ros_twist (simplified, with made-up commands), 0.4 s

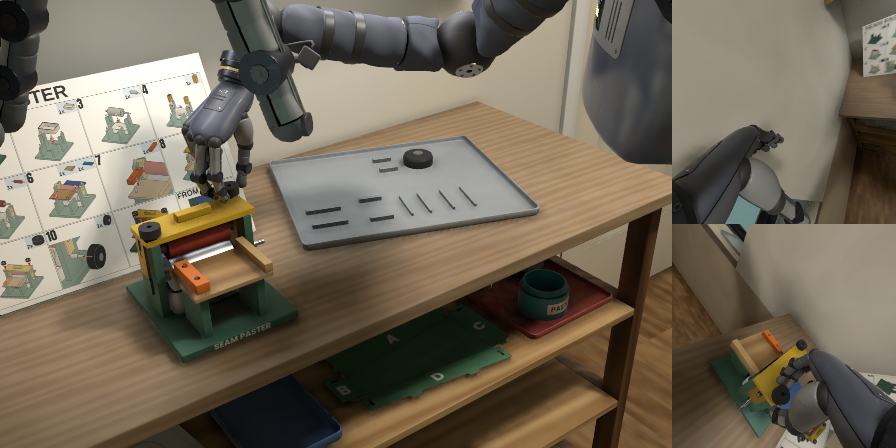R 560 -200 152, 0 -1 -100, 47 88 -1, 30, tips 15 23 124, 23 68 126, 6 68 125, -10 42 58, -23 41 52. L 397 463 515, 0 0 -100, -100 0 0, 96, tips 15 12 123, 21 -106 124, 4 -106 125, -13 -107 122, -28 -104 102. Base. Camera 282 738 619, 12 -87 -48, -99 -12 -4

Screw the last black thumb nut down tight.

right_twist: {linear: {x: 0.003, y: -0.002, z: 0.002}, angular: {x: 0.00, y: -0.01, z: 1.78}}
right_gripper: {position: 0.029}
right_thumb: {thumb_x: 0.000, thumb_y: 0.004, thumb_z: 0.000}
right_index: {index_x: 0.000, index_y: 0.000, index_z: 0.000}
right_middle: {middle_x: 0.000, middle_y: 0.000, middle_z: 0.000}
right_ring: {ring_x: 0.000, ring_y: -0.002, ring_z: 0.015}
right_little: {little_x: 0.002, little_y: -0.005, little_z: 0.005}
left_twist: {linear: {x: 0.000, y: 0.000, z: 0.000}, angular: {x: 0.00, y: 0.00, z: 0.00}}
left_gripper: {position: 0.096}
left_thumb: {thumb_x: 0.000, thumb_y: 0.000, thumb_z: 0.000}
left_index: {index_x: 0.000, index_y: 0.000, index_z: 0.000}
left_middle: {middle_x: 0.000, middle_y: 0.000, middle_z: 0.000}
left_ring: {ring_x: 0.000, ring_y: 0.000, ring_z: 0.000}
left_little: {little_x: 0.000, little_y: 0.000, little_z: 0.000}
cmd_vel: {linear: {x: 0.000, y: 0.000}, angular: {z: 0.000}}
